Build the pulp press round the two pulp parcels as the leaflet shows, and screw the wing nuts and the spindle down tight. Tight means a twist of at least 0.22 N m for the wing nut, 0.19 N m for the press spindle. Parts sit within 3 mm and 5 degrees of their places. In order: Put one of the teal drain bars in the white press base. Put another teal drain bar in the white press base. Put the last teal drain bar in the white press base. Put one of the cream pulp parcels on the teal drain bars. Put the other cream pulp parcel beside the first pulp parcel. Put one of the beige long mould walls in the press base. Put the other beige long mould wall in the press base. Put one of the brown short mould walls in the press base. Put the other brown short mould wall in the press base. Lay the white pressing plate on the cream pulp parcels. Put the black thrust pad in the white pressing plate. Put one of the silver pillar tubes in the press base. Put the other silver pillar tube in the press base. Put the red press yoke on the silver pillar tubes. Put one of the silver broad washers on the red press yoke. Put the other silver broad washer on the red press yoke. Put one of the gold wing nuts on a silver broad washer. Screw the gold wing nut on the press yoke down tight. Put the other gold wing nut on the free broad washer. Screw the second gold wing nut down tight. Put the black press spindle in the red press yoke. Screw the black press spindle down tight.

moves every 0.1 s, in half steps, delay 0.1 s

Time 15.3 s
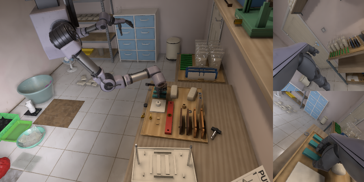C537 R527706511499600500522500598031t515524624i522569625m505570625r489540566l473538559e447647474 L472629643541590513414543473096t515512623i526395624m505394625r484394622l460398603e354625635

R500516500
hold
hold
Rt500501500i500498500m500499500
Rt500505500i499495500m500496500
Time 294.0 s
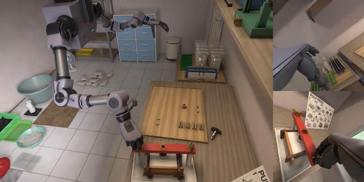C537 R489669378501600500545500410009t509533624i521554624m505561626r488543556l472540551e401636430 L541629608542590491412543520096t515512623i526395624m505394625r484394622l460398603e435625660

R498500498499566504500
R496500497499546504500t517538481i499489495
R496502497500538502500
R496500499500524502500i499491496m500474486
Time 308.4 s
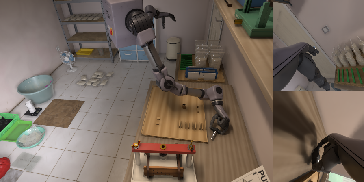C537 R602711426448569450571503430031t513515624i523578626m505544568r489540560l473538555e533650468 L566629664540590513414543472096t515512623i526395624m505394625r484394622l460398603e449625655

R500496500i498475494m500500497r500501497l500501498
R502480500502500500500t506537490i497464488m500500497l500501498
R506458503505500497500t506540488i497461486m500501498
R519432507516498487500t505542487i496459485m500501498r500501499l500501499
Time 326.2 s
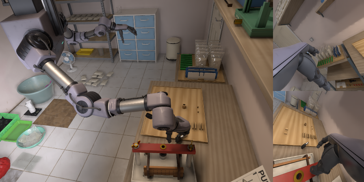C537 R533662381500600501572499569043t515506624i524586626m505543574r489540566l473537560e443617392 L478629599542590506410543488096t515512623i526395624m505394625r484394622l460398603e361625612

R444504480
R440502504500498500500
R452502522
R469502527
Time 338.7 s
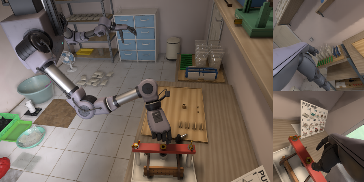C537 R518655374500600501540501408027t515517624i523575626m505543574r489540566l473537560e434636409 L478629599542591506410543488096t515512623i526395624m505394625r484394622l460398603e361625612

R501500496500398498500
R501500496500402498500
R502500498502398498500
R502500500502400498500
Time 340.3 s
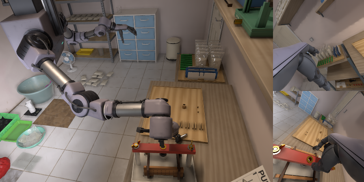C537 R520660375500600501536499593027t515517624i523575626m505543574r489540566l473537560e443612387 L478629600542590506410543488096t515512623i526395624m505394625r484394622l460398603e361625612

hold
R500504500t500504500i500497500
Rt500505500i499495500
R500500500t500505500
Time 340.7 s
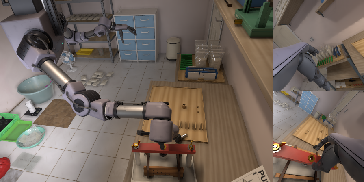C537 R520663374500600501537499593025t515519624i523574626m505543574r489540566l473537560e444612388 L478629599542590506410543488096t515512623i526395624m505394625r484394622l460398603e361625612

Rt500504500i499495500
Rt500504500i499495500
Rt500504500i499495500
Rt500504500i499495500
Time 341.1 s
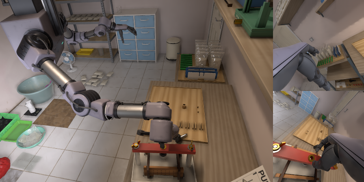C537 R520663374500600501537499593017t515524624i522567626m505543574r489540566l473537560e444612388 L478629599542590506410543488096t515512623i526395624m505394625r484394622l460398603e361625612

Rt500504500i499495500
Rt500504500i499495500
Rt500504500i499495500
Rt500504500i499494500
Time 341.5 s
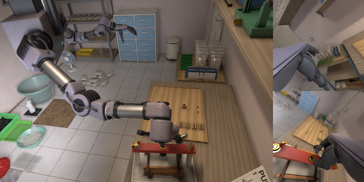C537 R520663374500600501537499593009t515528624i522561626m505543574r489540566l473537560e444612388 L478629599542590506410543488096t515512623i526395624m505394625r484394622l460398603e361625612

Rt500504500i499494500
Rt500505500i499494500
Rt500505500i499494500
Rt500505500i499494499
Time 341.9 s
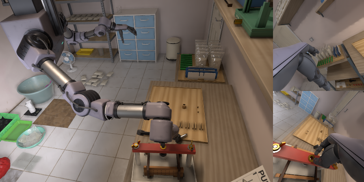C537 R520663374500600501537499593001t515533624i521555626m505543574r489540566l473537560e444612388 L478629599542590506410543488096t515512623i526395624m505394625r484394622l460398603e361625612

Rt500505500
Rt500505500
Rt500505500
hold
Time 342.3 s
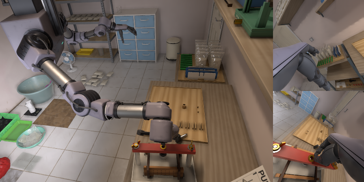C537 R520663374500600501537499593000t515538625i521550625m505543574r489540566l473537560e444612388 L478629599542590506410543488096t515512623i526395624m505394625r484394622l460398603e361625612

Rt501510496i499490496m500500499r500500499l500500499
Rt503523490i498477489m500500497r500500497l500500498
R500500500498514500500t505534481i497465478l500500497
R498500500498540500500t506536480i497464476m500500497r500500497
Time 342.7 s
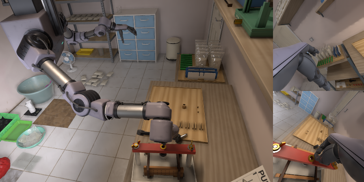C537 R520663374500600501538499593000t513542624i520548625m505544573r489540564l473537558e444612388 L478629599542590506410543488096t515512623i526395624m505394625r484394622l460398603e361625612

R494502501500556500500t508534480m500500497r500500497l500500498
R494502501502558500500t507508498i500496498m500500497r500500497l500500498
R498500502502552498500t507511496i499493496m500500497r500500497l500500498
R500500502502544498500t507510496i499493495m500500497r500501498l500501498
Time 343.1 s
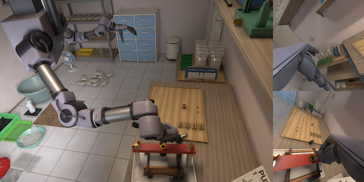C537 R519663374500600500570500572000t510553619i519536619m505545570r489540561l473537556e430620381 L478629599542591506410543488096t515512623i526395624m505394625r484394622l460398603e361625612

R498500502500530498500t506497503i501506503
R500500500500514498500t505495503i500507503m500499500r500501501l500501501
Rt505492504i501510505m500498501r500500503l500500502
R502500500500500500500t505492503i501509503m500498503r500500504l500500503
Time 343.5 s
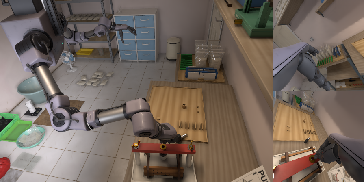C537 R519663375501600501581499558000t510550621i520541622m505545569r488541560l473538555e423623378 L478629600542590506410543488096t515512623i526395624m505394625r484394622l460398603e361625612

R500498500i501509503m500499504r500499504l500499503
Rt510530482i498474480m500500503r500500502
Ri498474481m500500498r500501497l500500498
Ri498476483r500500497
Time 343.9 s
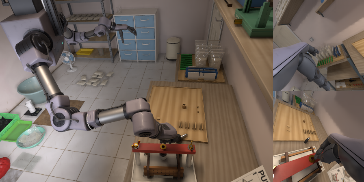C537 R519663374500600501581499558000t510553620i520536619m505544572r489540564l473538558e423623378 L478629599542590506410543488096t515512623i526395624m505394625r484394622l460398603e361625612

R500502500500504500500t509524485i498481486m500500497r500500497
R500500500500526500500t509523486m500500497r500501497l500500498
R500500500500550500500t505487506i501515507r500501498l500501498
R500500502500552500500t505489505i501513506m500498499r500500501l500500501
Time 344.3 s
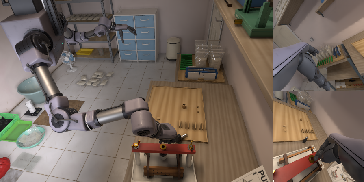C537 R519663374500600500588500547000t510556618i519534619m505546570r488541559l473538555e421623377 L478629599542590506410543488096t515512623i526395624m505394625r484394622l460398603e361625612

R500500502500544500500t505488506i501513506m500497501r500499504l500500503
R500500500500532500500t505492503m500498504r500499505l500499504
R500500500500524500500t505493503
R500502500500512500500m500500503r500500503l500500502
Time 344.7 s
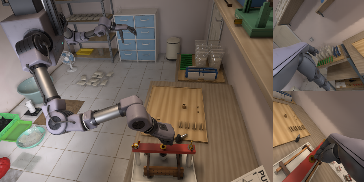C537 R519663374500600501598500519000t510549622i520543623m505543571r489540563l473538557e416627378 L478629599542590506410543488096t515512623i526395624m505394625r484394622l460398603e361625612

Rm500500502
Rm500500502l500500501
hold
hold
Rl500500501
Rr500500501
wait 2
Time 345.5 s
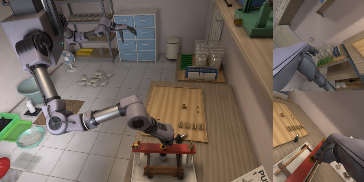C537 R519663374500600501599500516000t510549622i520543623m505543574r489540566l473538560e416628379 L478629599542590506410543488096t515512623i526395624m505394625r484394622l460398603e361625612

hold
R500500500500528500500
R500500500500554500500
R497502504500560500500
R500500502500552500500
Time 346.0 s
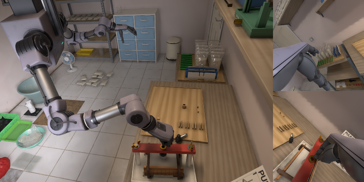C537 R519663374500600501600500492000t510549622i520543623m505543574r489541566l473538560e415631381 L478629600542590506410543488096t515512623i526395624m505394625r484394622l460398603e361625612

R500500500500546500500
R500500500500538500500
R500502502500522500500
hold
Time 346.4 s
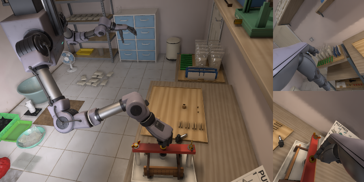C537 R519663375501600501593500463000t510549622i520543623m505543574r489541566l473538560e417635388 L478629600542590506410543488096t515512623i526395624m505394625r484394622l460398603e361625612

R500500500
hold
hold
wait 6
R500500500500526500500
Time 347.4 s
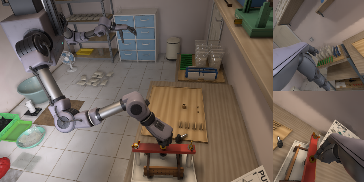C537 R519663375501600501592500461000t510549622i520543623m505543574r489541566l473538560e417636389 L478629599542590506410543488096t515512623i526395624m505394625r484394622l460398603e361625612

R500500500500552500500
R502502502500562500500
R500500502500558502500
R500500500500550502500
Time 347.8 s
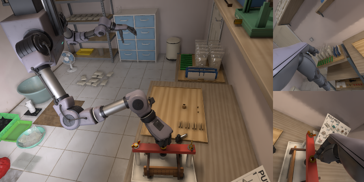C537 R519663375501600501577500437000t510549622i520543623m505543574r489541566l473538560e421639396 L478629600542590506410543488096t515512623i526395624m505394625r484394622l460398603e361625612

R500500500498540500500
R500500502498522500500
hold
hold
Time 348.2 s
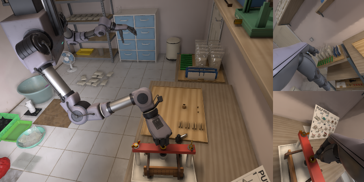C537 R519663375501600500556500417000t510549622i520543623m505543574r489541566l473538560e426639404 L478629600542590506410543488096t515512623i526395624m505394625r484394622l460398603e361625612

hold
hold
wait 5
R500500500500528500500
R500500500502554500500
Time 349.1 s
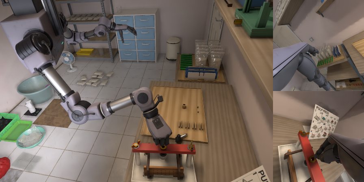C537 R519663375501600500556500417000t510549622i520543623m505543574r489541566l473538560e427639404 L478629599542590506410543488096t515512623i526395624m505394625r484394622l460398603e361625612

R504498503500558500500
R502500500500552502500
R500500500500544502500
R500498500500534500500
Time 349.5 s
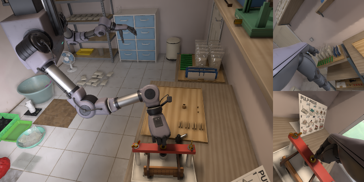C537 R519663375500600501521501402000t510549622i520543623m505543574r489541566l473538560e435636412 L478629600542590506410543488096t515512623i526395624m505394625r484394622l460398603e361625612

R500498500500520500500
hold
R500500500
hold
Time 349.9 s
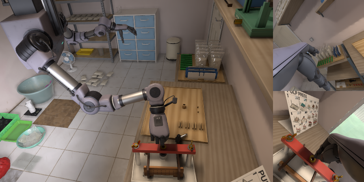C537 R519663375500600501505501400000t510549622i520543623m505543574r489541566l473538560e439634414 L478629599542590506410543488096t515512623i526395624m505394625r484394622l460398603e361625612

hold
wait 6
R500500500500514500500
R500500500500526500500
R500500500500520500500
